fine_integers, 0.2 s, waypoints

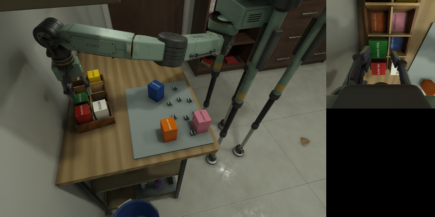R 868 105 914, 0 -1 -100, -99 -11 0, 54. Base. Camera 681 687 1410, -17 -64 -75, -97 26 1
86793,10462,91354,23356,-20927,56,5352,0,0,0

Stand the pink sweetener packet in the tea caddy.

85383,11226,93106,23285,-20973,68,5351,-4,17,1
